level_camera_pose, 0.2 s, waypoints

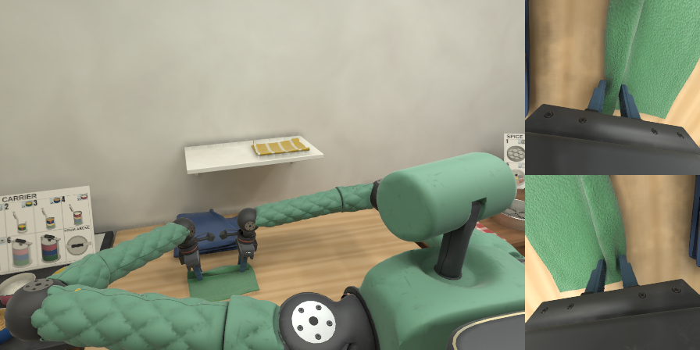R -101 826 999, -18 98 -2, -25 -3 97, 25. L -258 826 957, 17 98 6, 25 2 -97, 25. Base. Camera 850, -1 41 91, 100 2 0
R475707500482598498475497597025 L436707489517598506525502403025 B500500500

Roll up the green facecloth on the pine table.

R475706499479597512476483596022 L436706489513597520526516405022
